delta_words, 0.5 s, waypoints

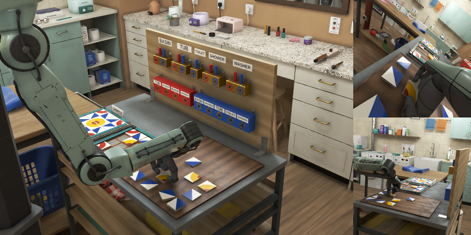R -83 882 1254, -2 100 2, -67 -2 74, 28, tips 22 23 129, 22 90 131, 8 52 90, -13 48 79. Base. Camera 893, -2 45 89, 100 4 0

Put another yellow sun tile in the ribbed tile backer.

R right 1 down 1 away 1 close 8t500506500i500496500m500500500r500500500 B500500500
